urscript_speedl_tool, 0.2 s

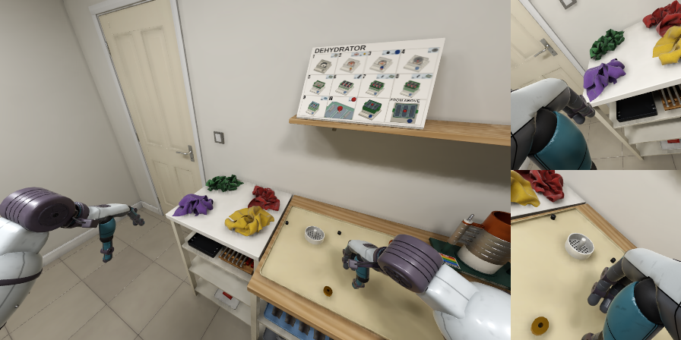R 320 561 334, 0 100 -4, 20 4 98, 40, tips 21 28 153, 34 88 155, 9 88 154. L -443 472 404, -1 100 0, -7 0 -100, 119, tips 21 14 152, 30 -130 154, 6 -130 154. Base. Camera 684, 0 47 88, 100 0 0

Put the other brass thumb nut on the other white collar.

speedl(in_tool([0.119, -0.026, 0.082, 0.00, 0.00, 0.00]), a=5) # right
rq_move(169) # right
set_thumb([0.000, 0.000, 0.000]) # right
set_index([0.000, 0.000, 0.000]) # right
set_middle([0.000, 0.000, 0.000]) # right
speedl(in_tool([0.000, 0.000, 0.000, 0.00, 0.00, 0.00]), a=5) # left
rq_move(0) # left
set_thumb([0.000, 0.000, 0.000]) # left
set_index([0.000, 0.000, 0.000]) # left
set_middle([0.000, 0.000, 0.000]) # left
set_base([0.000, 0.000, 0.00])
